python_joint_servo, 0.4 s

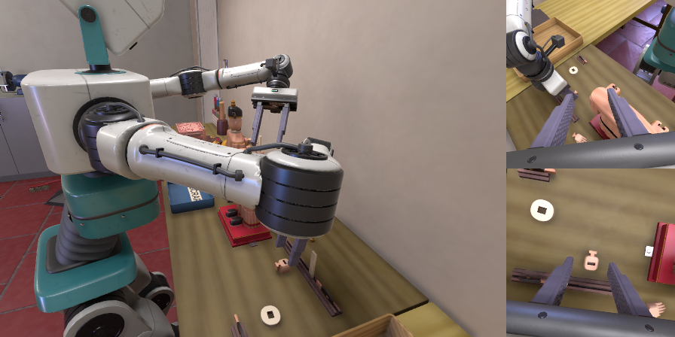R joints 90 68 -102 110 -85 85 -125, 364 -327 63, -19 4 -98, 23 97 -1, 59. L joints 95 -9 -77 41 -50 98 -81, 415 -160 292, -54 -47 -70, -65 76 0, 57. Torso joints 337. Base. Camera -1 -704 518, 52 75 -41, 83 -56 1
right.servo_j([1.572, 1.187, -1.784, 1.922, -1.483, 1.491, -2.190])
right.gripper.move(0.059)
left.servo_j([1.656, -0.155, -1.337, 0.723, -0.872, 1.704, -1.409])
left.gripper.move(0.057)
torso.move(0.337)
base.move(0.000, 0.000, 0.000)

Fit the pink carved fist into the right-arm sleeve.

right.servo_j([1.563, 1.184, -1.786, 1.919, -1.488, 1.483, -2.190])
left.servo_j([1.658, -0.153, -1.337, 0.727, -0.873, 1.702, -1.406])
